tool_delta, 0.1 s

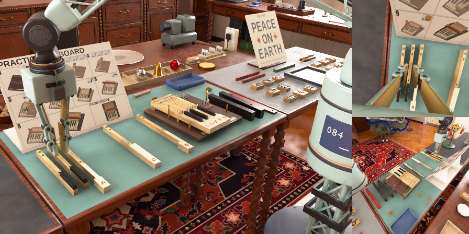R -328 560 890, 0 100 0, 76 -1 65, 19. Base. Camera 624, 2 45 89, 100 -3 0

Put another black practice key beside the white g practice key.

R500499501501500500500 B500500500
